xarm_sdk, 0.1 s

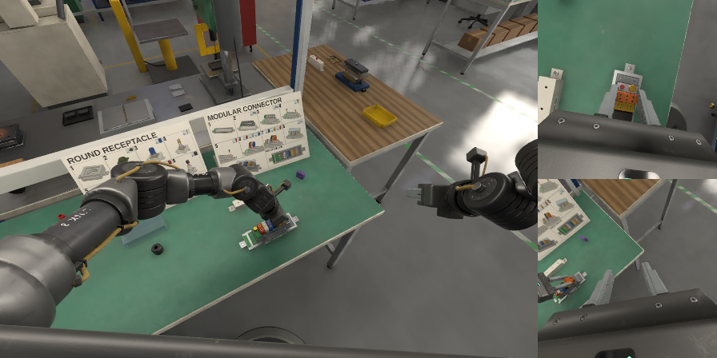R 481 -360 341, 62 0 -79, -1 -100 0, 50. L 546 -24 81, 23 -38 -90, -86 -51 -1, 33. Base. Head 3 52. Camera 125 4 829, 62 3 -79, 5 -100 0
right.set_servo_cartesian([480.6, -360.3, 341.1, -179.8, -38.0, -0.4])
right.set_gripper_position(386)
left.set_servo_cartesian([545.6, -23.5, 81.2, -179.7, -26.3, -59.5])
left.set_gripper_position(255)
base.move(0.0, 0.0, 0.0)
head.move(3.1, 51.9)

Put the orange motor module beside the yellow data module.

right.set_servo_cartesian([481.0, -360.2, 340.9, -179.8, -37.9, -0.4])
left.set_servo_cartesian([545.3, -22.8, 77.0, -179.8, -26.2, -59.5])
left.set_gripper_position(2)
